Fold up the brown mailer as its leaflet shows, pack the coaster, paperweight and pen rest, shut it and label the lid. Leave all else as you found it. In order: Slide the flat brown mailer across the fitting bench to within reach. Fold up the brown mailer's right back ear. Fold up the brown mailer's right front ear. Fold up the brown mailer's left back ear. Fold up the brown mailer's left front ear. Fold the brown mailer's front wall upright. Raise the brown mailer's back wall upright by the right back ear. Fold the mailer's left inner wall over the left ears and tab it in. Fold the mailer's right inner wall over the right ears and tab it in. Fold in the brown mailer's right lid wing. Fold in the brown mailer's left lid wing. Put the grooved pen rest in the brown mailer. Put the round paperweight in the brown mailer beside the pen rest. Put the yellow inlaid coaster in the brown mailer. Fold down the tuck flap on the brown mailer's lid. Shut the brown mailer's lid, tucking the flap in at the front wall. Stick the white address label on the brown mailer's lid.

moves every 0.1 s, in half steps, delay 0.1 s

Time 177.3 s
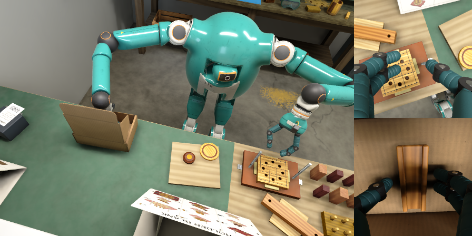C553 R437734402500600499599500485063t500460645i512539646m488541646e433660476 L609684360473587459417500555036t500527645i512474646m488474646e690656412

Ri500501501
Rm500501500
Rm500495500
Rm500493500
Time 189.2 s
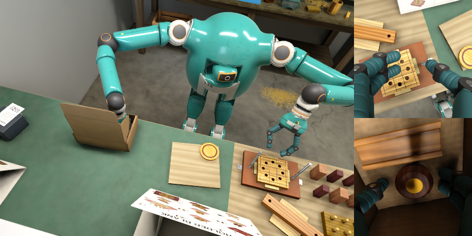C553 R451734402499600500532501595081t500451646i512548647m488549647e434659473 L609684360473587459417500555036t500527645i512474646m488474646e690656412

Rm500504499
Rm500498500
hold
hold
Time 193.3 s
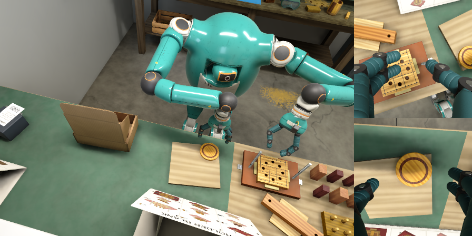C553 R556711387499600500599500487102t500440646i512559647m488559647e487660415 L609684360473587459417500555036t500527645i512474646m488474646e690656412

R496578479
R497566489
R499550495
R498534499
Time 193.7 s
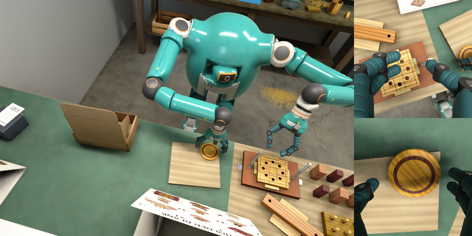C553 R556727383499600500599501488102t500440646i512559647m488559647e488668416 L609684360473587459417500555036t500527645i512474646m488474646e690656412

R500522500
R500516500
R500512500
hold
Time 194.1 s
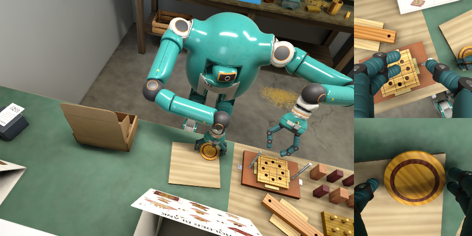C553 R555732383500600500599500487102t500440646i512559647m488559647e488671416 L609684360473587459417500555036t500527645i512474646m488474646e690656412

hold
Rt500504500i500496500m500496500
Rt500505500i500495500
Ri500495500m500495500
Rt500505500i500495500m500495500
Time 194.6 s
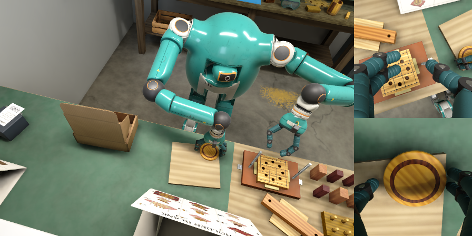C553 R555732383499600500599501487099t500441645i512556647m488557647e488672416 L609684360473587459417500555036t500527645i512474646m488474646e690656412

Ri500495500m500495500
Rt500504500i500495500m500499500
Rt500504500i500501500m500501500
Rt500504500i500501500
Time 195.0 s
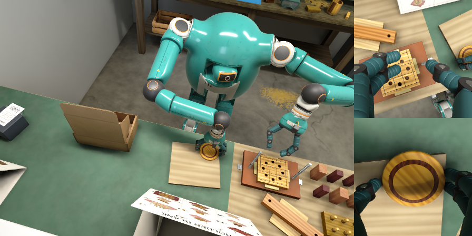C553 R556732383499600499599501488091t500444645i512551646m488553647e488672416 L609684360473587459417500555036t500527645i512474646m488474646e690656412

Rt500505500
R500502500
R500504500t500505500
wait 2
R500502500
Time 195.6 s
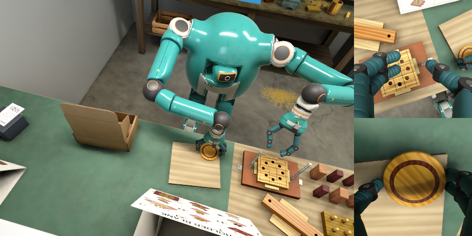C553 R555732383499600499599501487089t500448645i512553646m488555646e488672417 L609684360473587459417500555036t500527645i512474646m488474646e690656412

Rt500504501
Rt500499501
Rt500502501i500496501m500496501
Rt500506501i500493501m500494501
Rm500494501
Rt500508500i500494500m500494500
R499502502t500509500i500493500m500494500
Rm500494500
Rt500509500i500493500m500493500
hold
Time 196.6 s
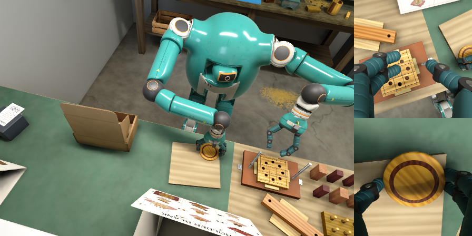C553 R555732383499600499599501488085t500449646i512551647m488552647e488671416 L609684360473587459417500555036t500527645i512474646m488474646e690656412

R500504500
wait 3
R500496500
R499492502
R500486500
R500482500
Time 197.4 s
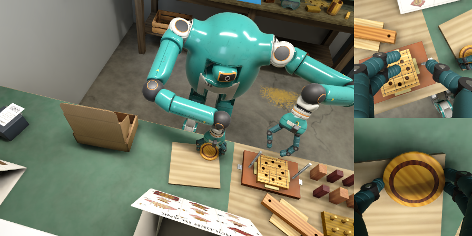C553 R555731383499600499599501488085t500449646i512551647m488552647e488671416 L609684360473587459417500555036t500527645i512474646m488474646e690656412

R500484500
R500488500
hold
hold
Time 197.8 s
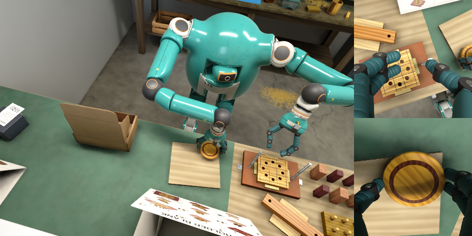C553 R555728383500600499599500488085t500449646i512551647m488552647e488670416 L609684360473587459417500555036t500527645i512474646m488474646e690656412

hold
R500474500
R500448500
R499428502
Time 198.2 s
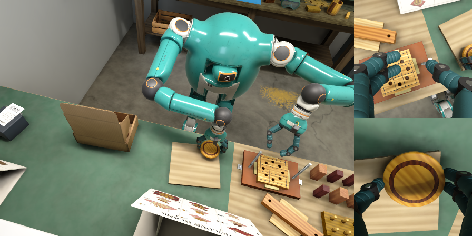C553 R555724383500600499599500487085t500449646i512551647m488552647e488669416 L609684360473587459417500555036t500527645i512474646m488474646e690656412

R500424504500504500500
R497436505500524500500
R496454507502546501500
R495472509503560499500
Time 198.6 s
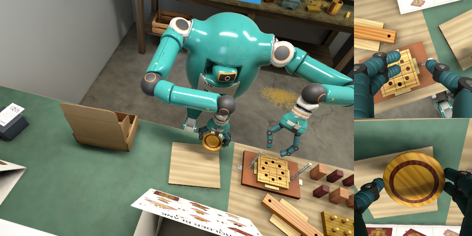C553 R555709384500600499597500475085t500449646i512551647m488552647e487661415 L609684360473587459417500555036t500527645i512474646m488474646e690656412

R496482511501568498500e489488503
R492488514500570500500e485472503
R494490515500568500500e486474504
R496494511500558500500e489490503
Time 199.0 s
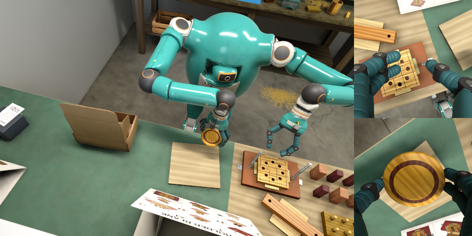C553 R554705387500600500572500431085t500449646i512551647m488552647e485657415 L609684360473587459417500555036t500527645i512474646m488474646e690656412

R498496508500542500500
R498498503500524500500
hold
hold
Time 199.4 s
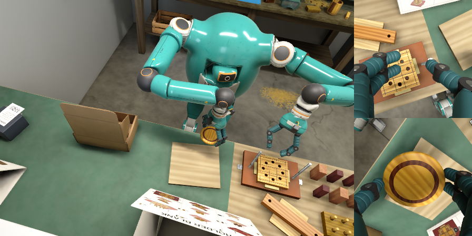C553 R553704388500600500551500414085t500449646i512551647m488552647e484656415 L609684360473587459417500555036t500527645i512474646m488474646e690656412

hold
B500499499
B500494495
B499488490
B499483485
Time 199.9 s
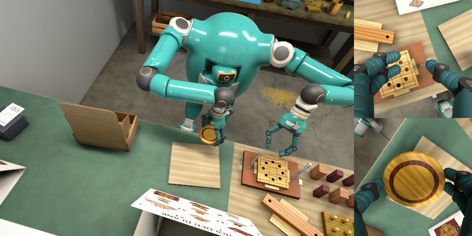C553 R551704389500600500550500414085t500449646i512551647m488552647e482656416 L606684360472587460417499556036t500527645i512474646m488474646e689656411

B499478480
B498473476
B497469473
B497467471
